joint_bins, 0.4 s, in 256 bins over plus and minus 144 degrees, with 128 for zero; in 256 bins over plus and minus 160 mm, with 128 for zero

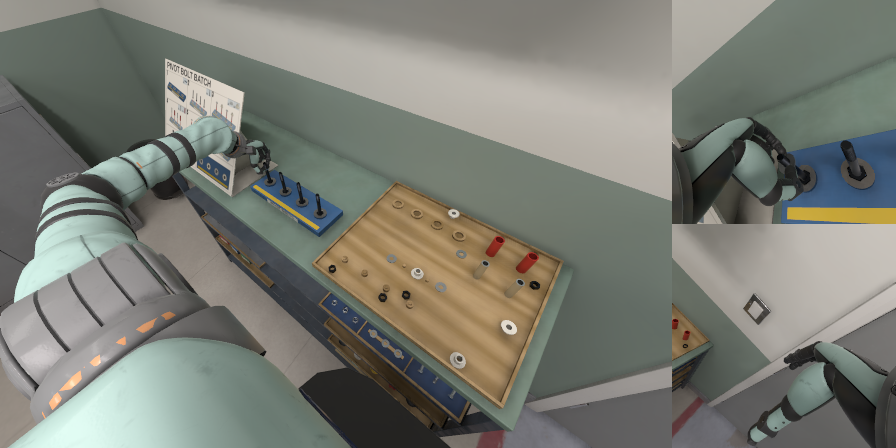R joints 103 99 -51 106 139 -117 74, 405 -350 507, 0 0 -100, 100 0 0, 81, tips 13 -10 103, 18 89 104, 3 90 105. L joints 0 77 -2 75 94 -48 28, 431 636 79, 10 -18 -98, -88 -47 0, 8, tips 15 -23 91, 15 -53 92, 4 -35 55. Torso joints 280. Base. Head 40 47. Camera 97 52 583, 46 44 -77, 64 -76 -6

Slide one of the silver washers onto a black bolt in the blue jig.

128 128 128 128 128 128 128 255 128 128 128 128 128 128 128 128 128 130 124 127 124 128 130 123 0 128 128 128 128 128 128 128 128 128 128 128 128 128 128 128
